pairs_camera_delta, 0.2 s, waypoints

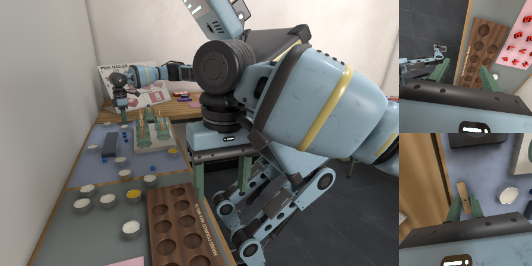R -393 -69 1156, 2 92 40, 40 35 -85, 22. L 39 97 391, 2 92 40, -96 12 -24, 70. Base. Camera 408, -2 -92 -40

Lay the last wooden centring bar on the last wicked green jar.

R: position x=+0 y=+2 z=+1 | L: position x=+0 y=+0 z=+0 rotation rx=+0.4 ry=-0.1 rz=+0.1 | base forward=+0 left=+0 turn_left=+0.0
